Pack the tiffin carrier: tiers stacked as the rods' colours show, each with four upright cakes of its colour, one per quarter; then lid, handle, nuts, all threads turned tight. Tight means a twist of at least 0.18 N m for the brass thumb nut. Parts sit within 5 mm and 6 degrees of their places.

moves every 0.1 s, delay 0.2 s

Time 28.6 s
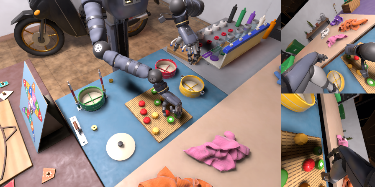C549 R541689376493587451597495477034t515513624i515580625m506544574r490540566l478539560e452636441 L553631425500600500445500583096t515512623i521394624m504394625r487393622l472396602e581611509

hold
R499505500t500505500i500495500
R499510500
R500513500t500505500i500495500
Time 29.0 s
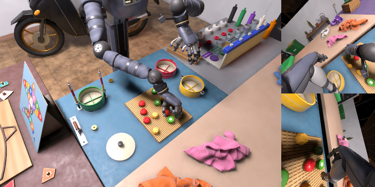C549 R541689376493587450597495477033t515513624i515580625m506544574r490540566l478539560e452636442 L553631425500600500445500583096t515512623i521394624m504394625r487393622l472396602e581611509

R501512500t500504500i500495500
R500510500
R500507500t500503500i500495500
R499504500t500503500i500495500
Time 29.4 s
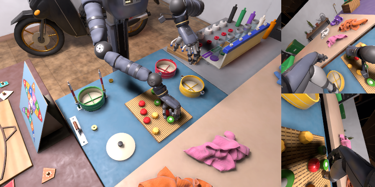C549 R541695376493587451597495477024t516519624i515573625m506544574r490540566l478539560e453637443 L553631425500600500445500583096t515512623i521394624m504394625r487393622l472396602e581611509

Rt500503500
Rt500502500i500497499l501500499
Rt500505500i500495499m500500497r500500498l501500497
Rt500505499r500500497
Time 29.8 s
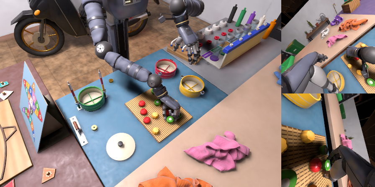C549 R541696376493587451597495477021t515521624i515570626m506544574r490540566l478539560e454638443 L553631425500600500445500583096t515512623i521394624m504394625r487393622l472396602e581611509

Rt500506499i500494499m500500497r500500497l500500497
R500499500i501494499m500500497r500500497l500500498
R500490500m500500497r500500497l500500498
R500479500m500500497r500501498l500501498
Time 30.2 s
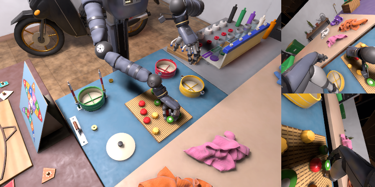C549 R541696376493587451597495477020t515522624i515569625m506544570r490540563l479539557e454638443 L553631425500600500445500583096t515512623i521394624m504394625r487393622l472396602e581611509

R496469501
R490465502e479492490
R478466505t501506499m500500499r499501499l500500499e467493490
R466469508
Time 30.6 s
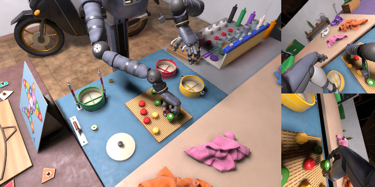C549 R540686376493587450597495477019t515522624i515569625m506544567r490540560l479540554e451636441 L553631425500600500445500583096t515512623i521394624m504394625r487393622l472396602e581611509

R457475510500500500500
R453479511
R450483512
R449486512
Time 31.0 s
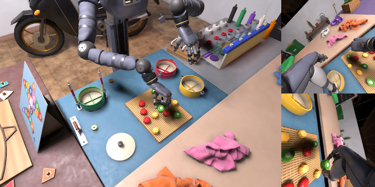C549 R525674379494586450597494478018t516523624i515569625m506544566r490541559l478540554e434634438 L553631425500600500445500583096t515512623i521394624m504394625r487393622l472396602e582611509

R448489512
R448492512
R448494512
R447494512
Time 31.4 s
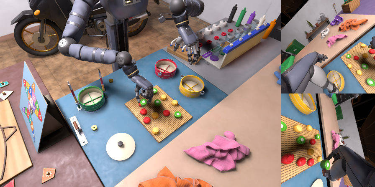C549 R503668384494586450597494478018t516523624i515568625m506544566r490541559l478540554e411630440 L553631425500600500445500583096t515512623i521394624m504394625r487393622l472396602e582611509

R447496512
R448498512
R448500512
R448501512
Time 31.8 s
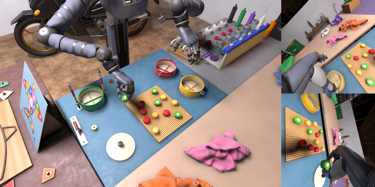C549 R480666389494586450597494478018t516524624i515568625m506544566r490541559l478540554e388620446 L553631425500600500445500583096t515512623i521394624m504394625r487393622l472396602e582611509

R448503512
R448505512
R448508512
R450511512
